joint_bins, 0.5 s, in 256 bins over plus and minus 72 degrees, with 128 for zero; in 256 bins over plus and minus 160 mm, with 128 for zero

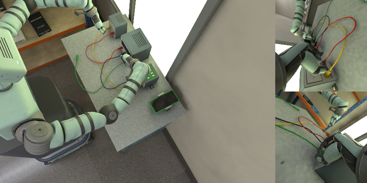R joints 74 20 -43 47 127 -80 -53, 604 22 839, 1 30 -96, -10 95 29, 0, tips 18 32 90, 17 45 91, 5 33 54. L joints 53 63 -35 90 120 -71 -53, 578 246 879, 37 -4 -93, 0 100 -4, 9, tips 14 -24 91, 14 -55 92, 5 -37 62. Torso joints 193. Base. Camera 311 -462 1971, 23 24 -94, 87 -48 9

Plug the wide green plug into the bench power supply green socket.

130 125 131 119 131 125 122 2 128 128 128 128 128 128 128 128 128 128 128 128 127 128 128 128 30 128 128 128 128 128 128 128 128 128 128 128 128 128
